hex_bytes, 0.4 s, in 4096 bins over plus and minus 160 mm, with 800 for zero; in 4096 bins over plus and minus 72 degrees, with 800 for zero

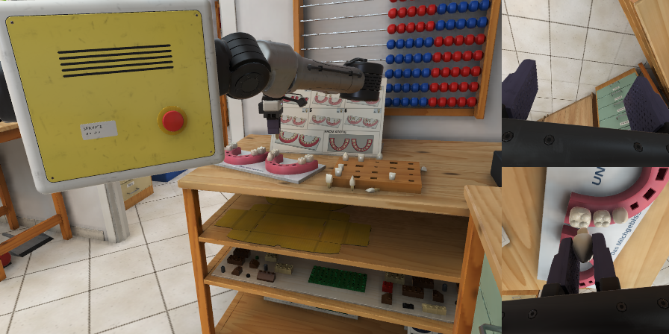R 62 281 1206, -1 100 0, -22 0 -98, 18. L -403 55 1046, 0 100 0, 93 0 36, 94. Base. Camera 1196, -2 32 95, 100 6 0

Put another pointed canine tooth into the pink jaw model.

3788029898047FB59CE5C800800800800800800000800800800
